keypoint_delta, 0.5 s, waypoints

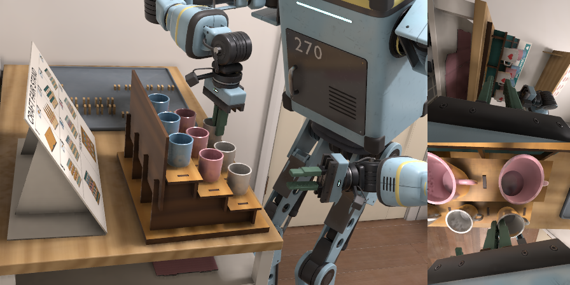R 82 600 1227, -2 100 3, -53 -4 85, 5. L 268 665 1138, -97 -1 -26, 1 -100 1, 24. Base. Camera 724, 5 46 89, 99 -12 0

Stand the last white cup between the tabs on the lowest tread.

R498513501497500504502500496 L500500500
